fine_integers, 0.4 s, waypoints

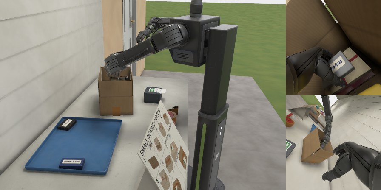R 557 -233 353, 14 35 -93, -11 94 33, 70, tips 13 -2 104, 17 80 105, 4 81 105, -10 82 102, -23 82 89. L 551 67 70, -1 0 -100, -67 75 0, 76, tips 13 5 104, 18 -83 105, 4 -82 106, -11 -82 102, -24 -81 89. Base. Camera -535 1272 746, 54 -75 -40, -81 -59 1
55726,-23299,35344,-1251,29341,5199,6976,1251,-203,10420,1740,8005,10528,364,8061,10507,-1001,8152,10210,-2310,8152,8908,55082,6707,7014,11181,-29305,-37,7560,1261,550,10437,1784,-8295,10537,350,-8245,10551,-1104,-8248,10225,-2388,-8117,8921,0,0,0

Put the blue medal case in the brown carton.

55738,-23298,35336,-1251,29342,5204,6975,1243,-228,10393,1742,8010,10525,361,8043,10507,-1054,8215,10232,-2335,8225,8867,55124,6755,8529,11182,-29305,-35,7486,1263,439,10435,1779,-8301,10534,354,-8311,10542,-1099,-8389,10213,-2297,-8304,8831,-5,10,2
